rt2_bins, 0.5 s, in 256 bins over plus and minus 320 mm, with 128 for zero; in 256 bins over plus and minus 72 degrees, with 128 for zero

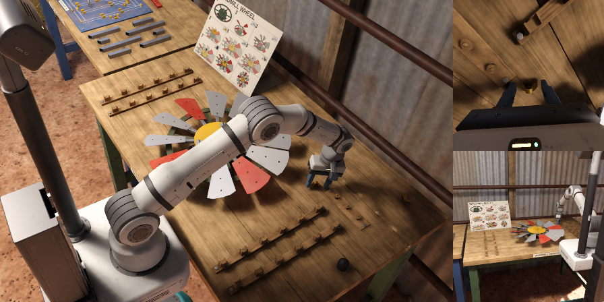R 700 -12 21, -12 7 -99, -85 50 14, 52. Base. Camera -79 -660 1202, 36 58 -73, 86 -51 2

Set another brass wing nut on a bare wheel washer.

0 128 128 126 128 128 128 133 128 128 128
